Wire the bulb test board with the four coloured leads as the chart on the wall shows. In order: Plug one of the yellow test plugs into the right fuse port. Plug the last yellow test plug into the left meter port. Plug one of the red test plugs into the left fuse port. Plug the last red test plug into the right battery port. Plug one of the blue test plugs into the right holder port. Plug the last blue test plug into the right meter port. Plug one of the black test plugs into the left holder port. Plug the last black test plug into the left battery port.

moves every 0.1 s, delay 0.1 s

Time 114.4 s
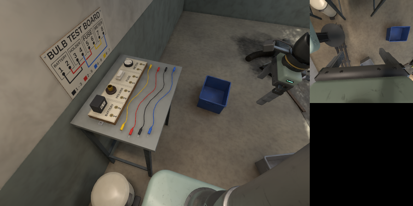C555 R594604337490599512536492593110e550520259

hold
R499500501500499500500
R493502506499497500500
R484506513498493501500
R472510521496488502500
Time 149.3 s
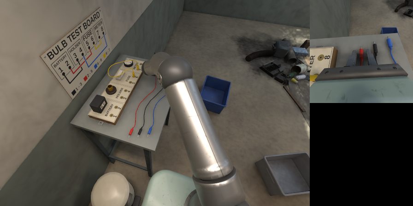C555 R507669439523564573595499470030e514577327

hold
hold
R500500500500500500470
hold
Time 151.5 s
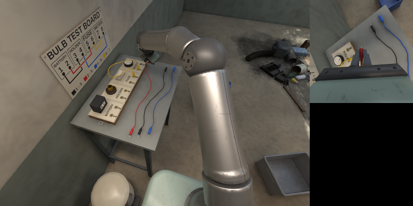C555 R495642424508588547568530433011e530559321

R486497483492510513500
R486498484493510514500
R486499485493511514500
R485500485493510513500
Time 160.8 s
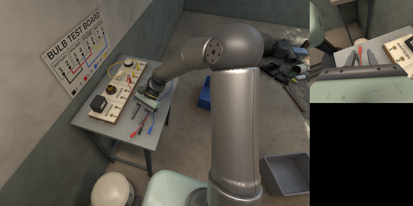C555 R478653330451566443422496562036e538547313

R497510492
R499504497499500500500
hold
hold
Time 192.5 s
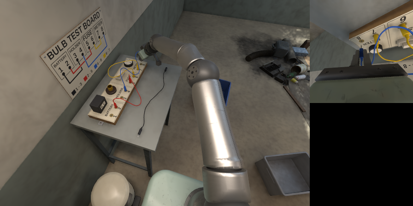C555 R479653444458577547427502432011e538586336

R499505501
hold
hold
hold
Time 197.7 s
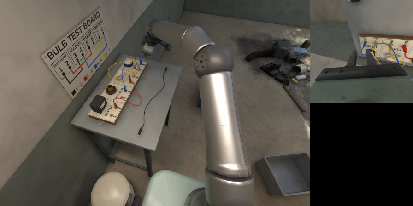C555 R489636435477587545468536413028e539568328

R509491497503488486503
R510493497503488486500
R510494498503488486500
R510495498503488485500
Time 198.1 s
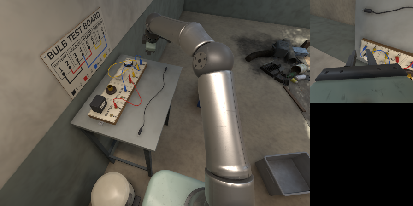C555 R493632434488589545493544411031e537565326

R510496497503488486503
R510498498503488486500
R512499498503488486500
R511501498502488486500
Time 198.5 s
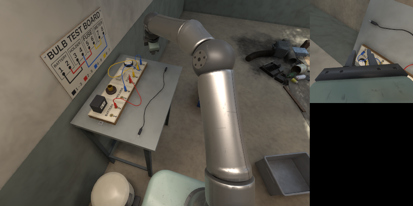C555 R498630433499588548520547414034e536561324

R511503498502489486500
R511505498503489486500
R511505498503488486503
R512507498503488486500
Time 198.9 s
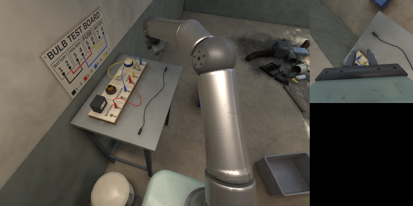C555 R503631432509585552545543422034e535559322

R512509499503488486500
R511509499503488486500
R511511499503488486500
R511513499503488486500
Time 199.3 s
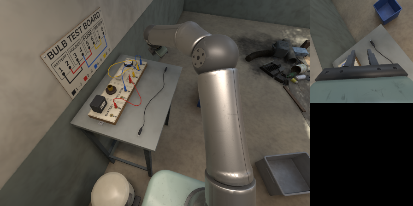C555 R508635431517579558568534434037e534556320

R510515500503488486500
R510516501503488486500
R509517501502488486500
R508519501502488486500
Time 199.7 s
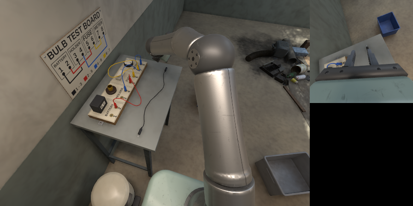C555 R513641431522572565585519450037e531556319

R507522503503489487500
R507526504503491489500e491512507
R506525504502494492500e494514509
R505520504501497496500e495512507
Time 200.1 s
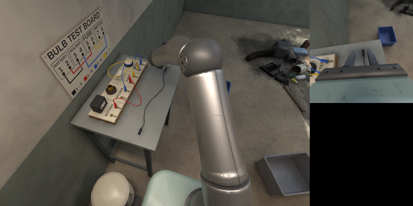C555 R516651432524565572594503466037e527559321

R501513503
hold
hold
hold
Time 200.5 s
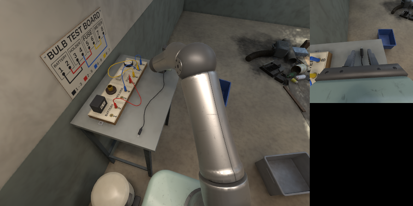C555 R517657434524564573595500469037e525563324

hold
R502509506500500500493
R504518512499500500500
R504525513
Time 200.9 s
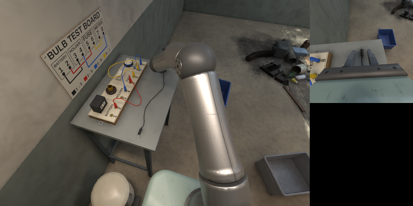C555 R518658435524564573595500469032e525565325

R502523509
R501519506
R501512503
R501506501
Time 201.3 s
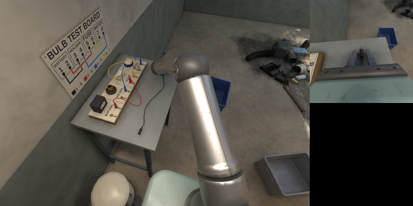C555 R519668439524565572595500468030e525574329

hold
hold
R500500500500500501470
hold
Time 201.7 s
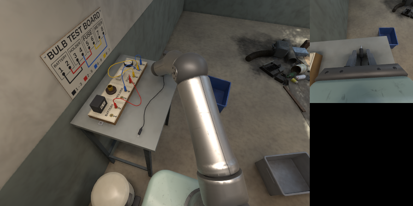C555 R519670439524564572595500469030e525575330

R500500500500500500500
hold
hold
hold
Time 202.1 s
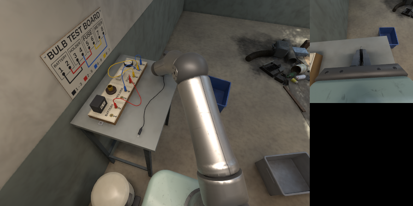C555 R519670439524565573595500468010e525575330

hold
R499489498
R497476496499501501500
R493466490497504505500
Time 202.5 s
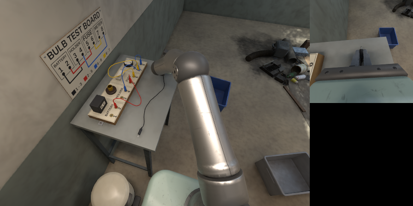C555 R519667439524565572595500468011e525573329

R490465485495507509500
R488469481494509512500
R487476479493510513500
R486481477493511513500
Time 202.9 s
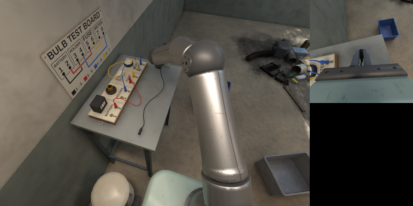C555 R514652432521573565590512457011e530562324

R484483474493511514500
R483486472493510514500
R483489471493510513500
R481492470493511513500
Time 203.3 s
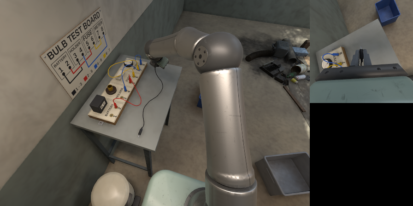C555 R507645420514583554578524442011e535554319

R481493469493511514500
R481496469493510514500
R481498469493510513500
R480500469493511513500
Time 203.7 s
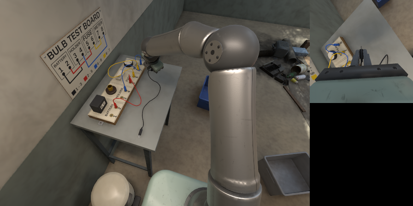C555 R498643406504590543561532427011e537548313

R480502470493511514500
R480503471493510514500
R481505473493510513500
R480506475493510514500
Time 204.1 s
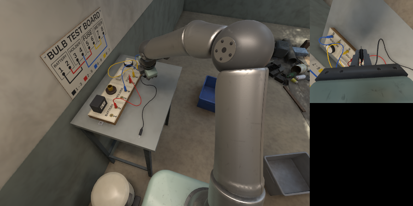C555 R489644393491594534541535415011e540544309

R479507476493510514500
R480507478493510514500
R480508480493510513500
R481509483493510513500
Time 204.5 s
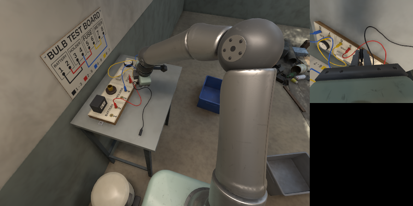C555 R480647382476593527519532407011e542542308

R481509485493510514500
R481508488493510514500
R481508491493511514500
R481509492493511514500
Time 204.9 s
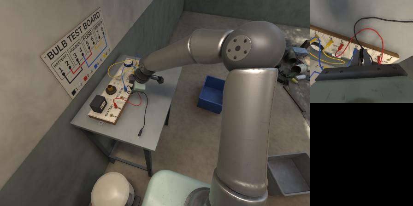C555 R471650376460589522498523403011e545545310

R482508495494510513500
R482507497494510513500
R482506499493510514500
R483506501494509512500
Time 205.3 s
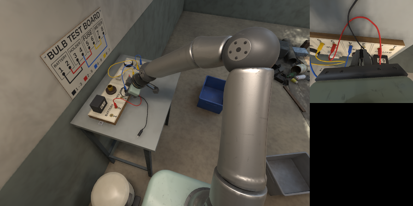C555 R463654374446582521478511403011e549550315

R483506503496507509500
R485505503498504506500
R490504503
R495502501
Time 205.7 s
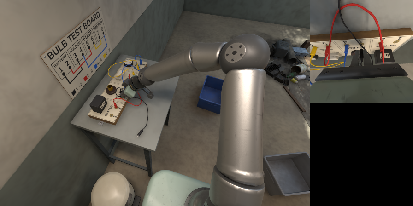C555 R456656375438576522468502405011e551556321

hold
hold
R500500500
hold
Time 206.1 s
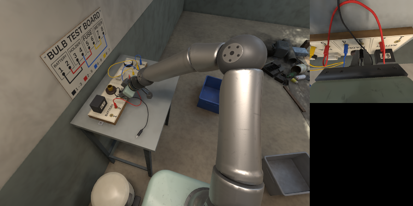C555 R455657376438576522469502405011e550557321

hold
hold
hold
R500500500499500500500
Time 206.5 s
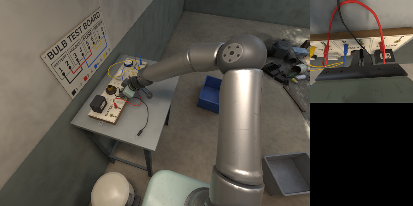C555 R455657376439576522469502405011e550557321

R500502500499500499500
R500504500499500499500
R500505500
R500505500
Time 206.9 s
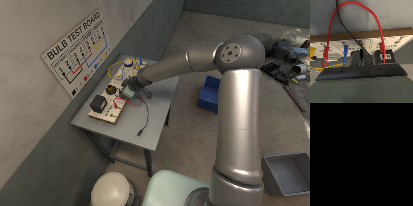C555 R455658376439577521469501405011e549557322

R500505500
R500506500
R500506500
R500507500
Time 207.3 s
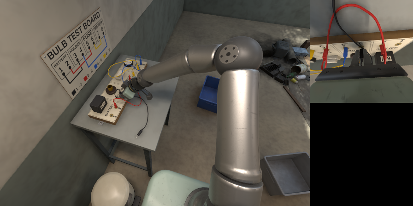C555 R455660376439576521469501405011e549559323

R500509500
R500509500
R500510500
R500512500
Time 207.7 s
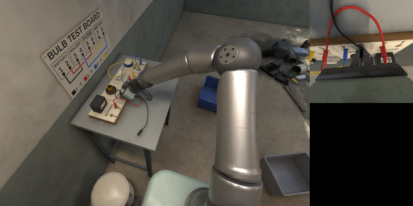C555 R455661376438576522469502405011e549560324

R500514500
R500515500
R500501501500500500500
R500501500499500499500
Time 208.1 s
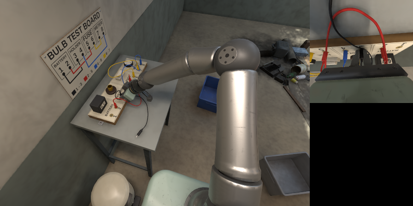C555 R455662376438575522469501405011e550561325

hold
hold
hold
hold
R500500500499500499500
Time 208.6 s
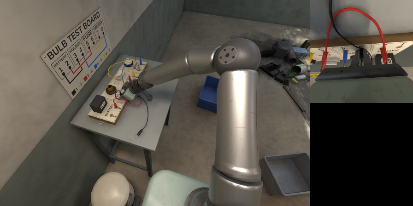C555 R455662376438576521469501405011e550561324

R500499500
R500499500500500499500
hold
hold
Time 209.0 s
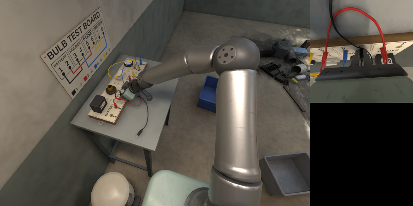C555 R455662375439577521469501405012e549560324

R500499500500500500516
hold
hold
hold
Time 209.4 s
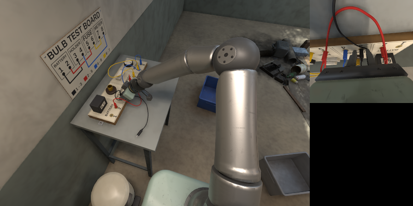C555 R455662376439577521469501405028e549560323

R503496499
R508487497
R513477496498502499500
R515468494494505498500
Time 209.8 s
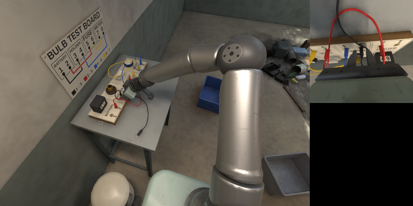C555 R458658375440577521468500405028e551558322

R515468493490508497500
R512474494487511496500
R509480495486512495500
R508482493486511495500
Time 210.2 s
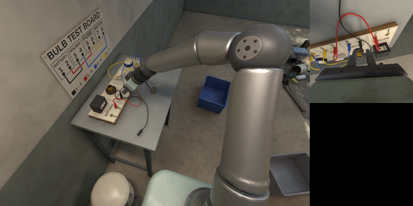C555 R464645372446583516455487412028e551547312

R508483493486511495500
R508484493486512495500
R508485492486512495500
R508487491486511495500
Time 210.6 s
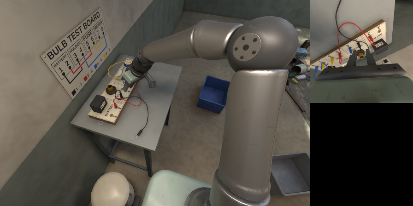C555 R467637369455589506438474426028e545541306

R508489491486511495503
R507490489486511495500
R508491488487511495500
R507493488487512495500
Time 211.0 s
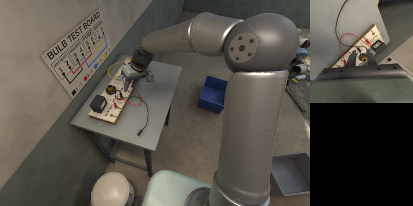C555 R471632364462592494425465445031e542538303

R507494488486512495500
R508496487486511495500
R509498486486511495504
R509500485486512495500
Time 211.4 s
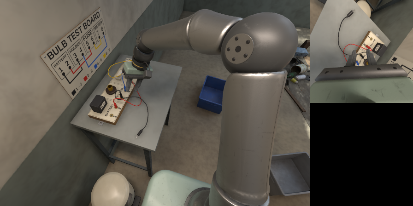C555 R474630358466592481414461467031e540537302

R508502485486512495500
R508503485486511496500
R508505485486511496500
R508506484486512495500
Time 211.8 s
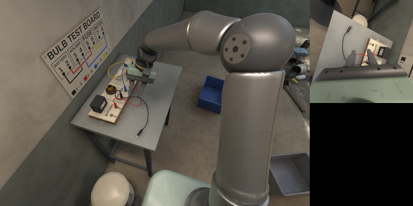C555 R478631351468589467407463492035e540538302

R508508483486512495500
R508510484486511495500
R508512485486511495500
R507513484486512495500
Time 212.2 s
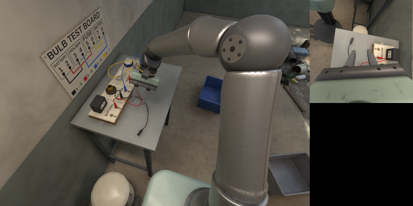C555 R482635344467583454406472517035e541539304

R507515485486512495500
R506517486486511496500
R504518486486511496500
R504519487487512495500
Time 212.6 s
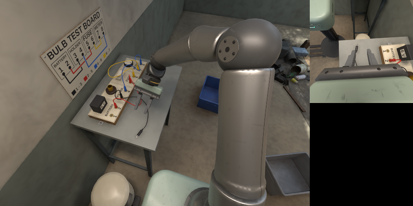C555 R484642337463574443409484539035e542543308

R503523487488511495500
R501526488489509496500
R500525490492506498500
R498520494497503499500
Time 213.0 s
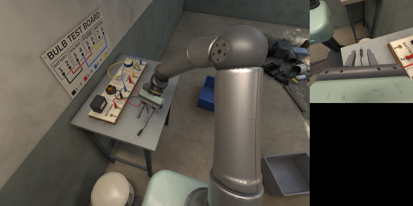C555 R485653332459565436416499554035e542548314

R499513496
R499506498500500500500
hold
hold
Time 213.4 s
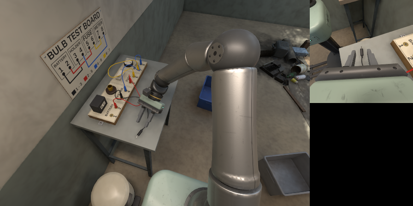C555 R485657330458564436417500555035e542552317

hold
R497509495500500500495
R494518490
R493522490
R495522492
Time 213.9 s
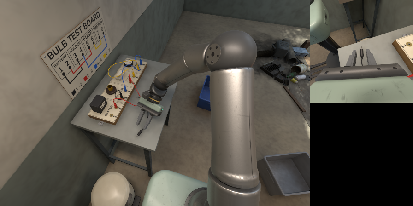C555 R483661328458564436417500555030e541554319

R497519495
R498513498
R499506499
hold
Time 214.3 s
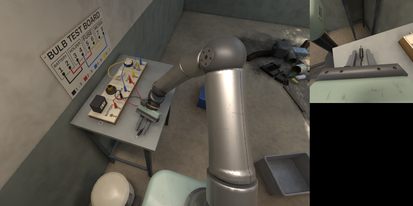C555 R482670326458564436417500555030e540558322

hold
R500500500500500500470
hold
hold
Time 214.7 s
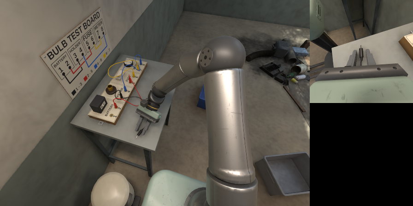C555 R482670326458564436417500555012e540558322

hold
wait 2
R499489501501499500500
R498478502503498500500
R495475503508495500500
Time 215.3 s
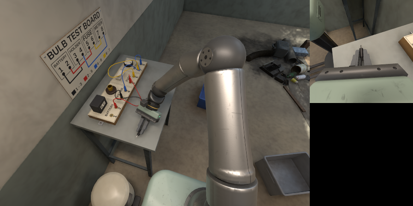C555 R481668326458565436416500555011e540557321

R493478505513492501500
R492482506515490501500
R492485506515491501500
R491487506515491501500
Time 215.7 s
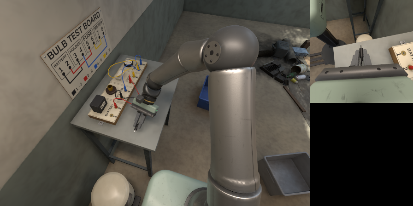C555 R479658328464575444411490544011e537547313

R490488506515490501500
R489489508515491502500
R489491509516491502500
R489492508516491501500
